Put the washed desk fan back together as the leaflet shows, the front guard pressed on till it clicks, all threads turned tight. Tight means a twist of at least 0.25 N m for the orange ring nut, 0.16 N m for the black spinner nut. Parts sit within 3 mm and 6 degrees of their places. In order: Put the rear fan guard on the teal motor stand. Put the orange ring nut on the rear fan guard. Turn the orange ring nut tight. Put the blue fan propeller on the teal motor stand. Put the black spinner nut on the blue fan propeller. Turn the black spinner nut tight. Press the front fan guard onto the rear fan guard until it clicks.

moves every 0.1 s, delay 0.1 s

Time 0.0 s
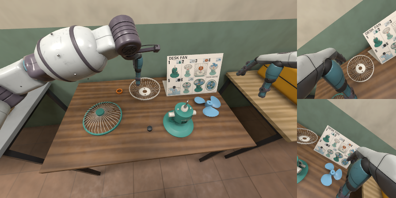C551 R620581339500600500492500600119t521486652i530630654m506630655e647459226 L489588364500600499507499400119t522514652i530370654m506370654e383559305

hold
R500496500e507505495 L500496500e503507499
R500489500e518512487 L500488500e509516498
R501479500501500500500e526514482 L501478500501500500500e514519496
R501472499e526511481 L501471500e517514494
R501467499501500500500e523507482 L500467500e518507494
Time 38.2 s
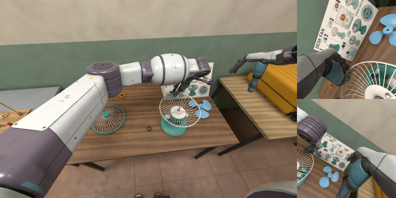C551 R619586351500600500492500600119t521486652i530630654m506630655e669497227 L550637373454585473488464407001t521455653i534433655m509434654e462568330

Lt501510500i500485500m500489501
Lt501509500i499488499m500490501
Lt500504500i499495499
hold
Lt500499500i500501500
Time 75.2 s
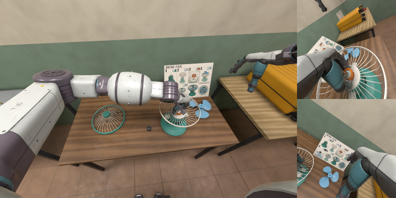C551 R619586352500600500492500600119t521486652i530630654m506630655e669498227 L551642342498600502415499447044t522475653i533411654m508411654e415570324

L500499502499532499500e505463510
L500499502499531499500
L501499502499530500500
L501499502499529500500
L501499502499530500500e511528498
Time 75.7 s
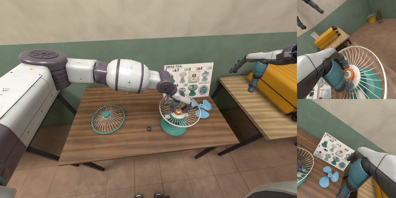C551 R619586351500600500492500600119t521486652i530630654m506630655e669497227 L551641342500600501400500500044t523475653i534411655m509411655e417556328

L501499501499534500500t498488498e515550493
L502499501499539500500e525560491
L502500501499544501500e537548494
L502500500500550501500
L502499500500556501500
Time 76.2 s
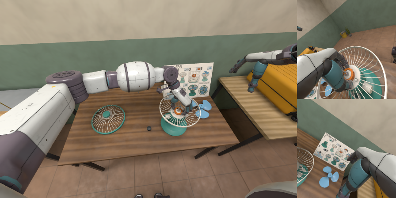C551 R619586351500600500492500600119t521486652i530630654m506630655e669497227 L551641342501600500424501565044t523475653i534410655m509411655e432578325

L502499500500560502500e565488511
L502499499500560502500
L502499499501554502500e559481506
L502499499501547502500
L502499499501535502500
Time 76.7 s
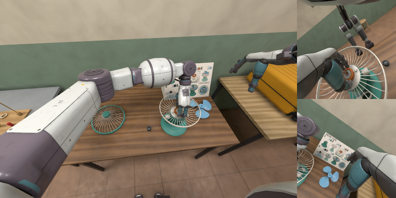C551 R619586351500600500492500600119t521486652i530630654m506630655e669497226 L551641342502600499502501600044t522475653i534410655m509411655e454574328

L501499499500523502500
L501499499500511502500
L501499499500505501500
Lt498489498
hold
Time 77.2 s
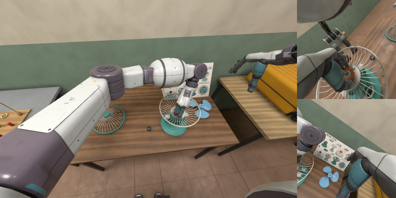C551 R619586352500600500492500600119t521486652i530630654m506630655e669497227 L551641342501600499538501593043t522474653i534410655m509411655e464571328

hold
L501499499501500501500t499495499i500503499m500503499
L501499499501498501500t501500500i500500501m500501500e500496502
L501499499501490501500t500501500i500499500m500499500e494499501
L500499500500479500500
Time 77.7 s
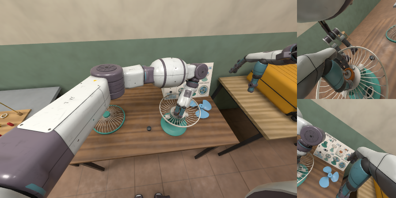C551 R619586351500600500492500600119t521486652i530630654m506630655e669497227 L551641342499600501533500594046t523476653i534409655m509411655e464570329

L500500501500464500500t500501500i500499500m500498500e470511499
L499501501500452499500t500501500i500498500m500498500
L498500502500444499500t500505500i500495500m500495500e444516496
L498500502499441498500m500494500
L498499502499442498500t499503500m500496500e437510490
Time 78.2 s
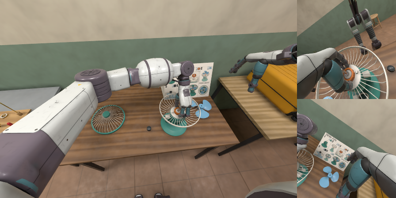C551 R619586351500600500492500600119t521486652i530630654m506630655e669497226 L552641342498600501465498594053t522479653i534405655m509406655e449575328

L499500500499444498500t499500500
L499498500500449498500
L499500499500454497500e455499491
L499500500500458497500
L499499500500460498500e471512487
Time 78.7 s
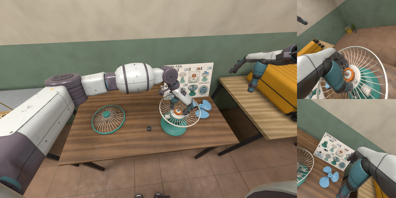C551 R619586351500600500492500600119t521486652i530630654m506630655e669497227 L551641342498600499405498531056t521480653i534403655m509404655e423577324

L499500499500461498500e479529482
L500501499501461499500
L499501500501460499500
L500499499501460499500
L500501499501458500500
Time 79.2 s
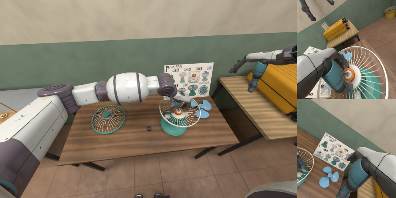C551 R619586351500600500492500600119t521486652i530630654m506630655e669497227 L551641342500600498409499458056t521480653i534403655m509404655e414588317

L500500499501454500500
L500500500501449500500
L500501499501445501500e542536491
L501500499502442501500
L502500499502444502500e559528494
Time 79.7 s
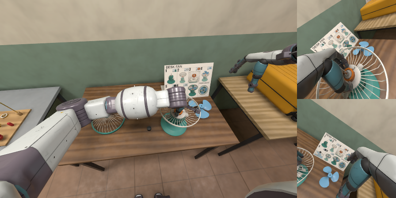C551 R619586351500600500492500600119t521486652i530630654m506630655e669497227 L551641342502600498465498406056t521480653i534403655m509404655e423602312

L502500499501450502500
L501499499501462503500
L500500498501473502500e530492508
L500500499501485502500e513476518
hold
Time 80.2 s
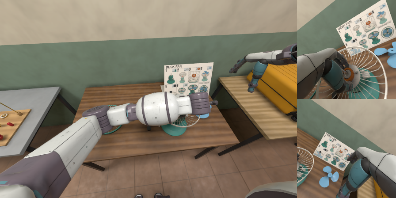C551 R619586351500600500492500600119t521486652i530630654m506630655e669497227 L551641342502600500534500406056t521480653i534403655m509404655e446607312

hold
hold
hold
hold
hold
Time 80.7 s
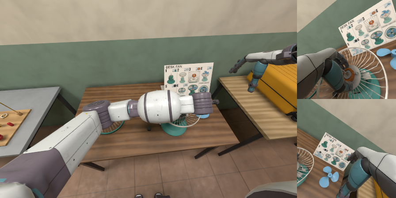C551 R619586351500600500492500600119t521486652i530630654m506630655e669497227 L551641342501600500535500406056t521480653i534403655m509404655e447606313

L499501500t500499500i500501500m500501500
Lt500496500i500505500m500505500
L499501500500500501500t500492500i500508500m500508500
L500500500500502501500t500490500i500506500m500506500
L500500500500510501500t500501500i500506500m501506500
L500500501500521500500t500499499i499503499m500501499e476487507
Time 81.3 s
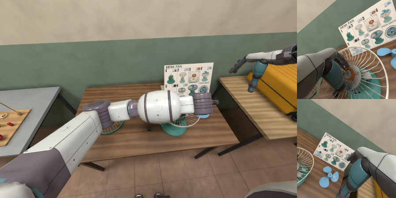C551 R619586351500600500492500600119t521486652i530630654m506630655e669497227 L551641342500600500534500406045t521475653i534409655m509410655e447606313

L500500501500536500500t500495499i499505499m500503499
L500500501500548499500t501488498i499506498m500504498e447472509
L499499500500556499500m500505498
L499499500499558499500t501488498i500506499e443465505
L499499501499555499500m500505499
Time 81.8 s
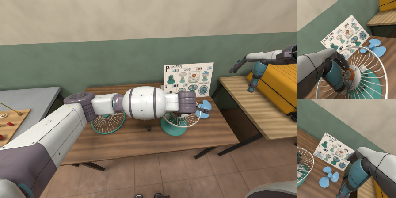C551 R619586351500600500492500600119t521486652i530630654m506630655e669497226 L551642342498600501471500404044t522475653i534410654m509412654e428595317

L500499501499551498500
L500499501499546498500i499508499e476466506
L500499501498541498500
L501499500498538499500e496462512
L500499500499536499500
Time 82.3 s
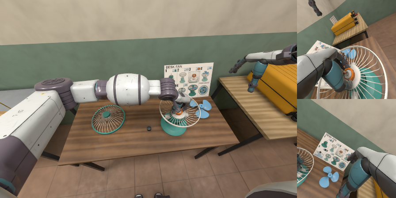C551 R619586352500600500492500600119t521486652i530630654m506630655e669497227 L551642342499600501409499459043t522474653i534410655m509411655e414578321

L500499501499536500500
L500499501499535500500
L500499501499535500500
L500499500499538500500e523521501
L501499500499542500500
